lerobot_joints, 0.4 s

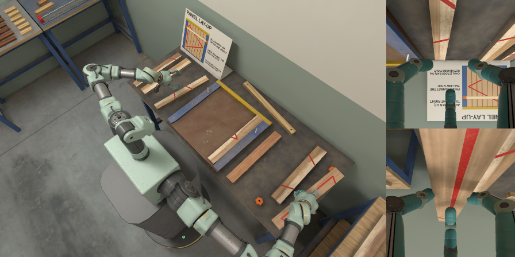R joints 36 88 -52 101 77 -39 -24, 507 -553 962, 68 -2 -73, 38 86 34, 37, tips 0 -36 146, 26 22 146, -8 5 139. L joints 81 86 -95 127 60 -59 14, 481 417 987, 68 0 -73, -36 87 -34, 61, tips 0 39 147, 34 -19 147, -33 -19 147. Torso joints 404. Base. Camera -11 -448 2163, 26 40 -88, 75 -66 -8
{"right_j1.pos": 35.7, "right_j2.pos": 88.2, "right_j3.pos": -51.5, "right_j4.pos": 101.3, "right_j5.pos": 77.5, "right_j6.pos": -39.3, "right_j7.pos": -24.4, "right_grip.pos": 26, "right_thumb_x.pos": 0.0, "right_thumb_y.pos": -35.7, "right_thumb_z.pos": 146.4, "right_index_x.pos": 25.6, "right_index_y.pos": 22.4, "right_index_z.pos": 145.8, "right_middle_x.pos": -8.1, "right_middle_y.pos": 4.6, "right_middle_z.pos": 138.7, "left_j1.pos": 81.1, "left_j2.pos": 85.8, "left_j3.pos": -95.2, "left_j4.pos": 127.2, "left_j5.pos": 60.4, "left_j6.pos": -59.4, "left_j7.pos": 14.3, "left_grip.pos": 43, "left_thumb_x.pos": 0.0, "left_thumb_y.pos": 38.6, "left_thumb_z.pos": 146.6, "left_index_x.pos": 33.6, "left_index_y.pos": -19.3, "left_index_z.pos": 146.7, "left_middle_x.pos": -32.9, "left_middle_y.pos": -19.2, "left_middle_z.pos": 146.6, "t1.pos": 404.1, "forward.pos": 0.0, "left.pos": 0.0, "turn_left.pos": 0.0}

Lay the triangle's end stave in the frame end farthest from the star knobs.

{"right_j1.pos": 36.9, "right_j2.pos": 89.0, "right_j3.pos": -50.4, "right_j4.pos": 102.0, "right_j5.pos": 80.3, "right_j6.pos": -41.6, "right_j7.pos": -25.2, "right_grip.pos": 15, "right_thumb_x.pos": 0.0, "right_thumb_y.pos": -14.1, "right_thumb_z.pos": 139.4, "right_index_x.pos": 11.7, "right_index_y.pos": -5.8, "right_index_z.pos": 135.8, "right_middle_x.pos": -7.9, "right_middle_y.pos": 4.7, "right_middle_z.pos": 138.2, "left_j1.pos": 81.1, "left_j2.pos": 85.8, "left_j3.pos": -95.2, "left_j4.pos": 127.2, "left_j5.pos": 60.4, "left_j6.pos": -59.4, "left_j7.pos": 14.3, "left_grip.pos": 43, "left_thumb_x.pos": 0.0, "left_thumb_y.pos": 38.9, "left_thumb_z.pos": 146.9, "left_index_x.pos": 33.8, "left_index_y.pos": -20.1, "left_index_z.pos": 146.4, "left_middle_x.pos": -32.5, "left_middle_y.pos": -19.2, "left_middle_z.pos": 146.6, "t1.pos": 404.1, "forward.pos": 0.0, "left.pos": 0.0, "turn_left.pos": 0.0}
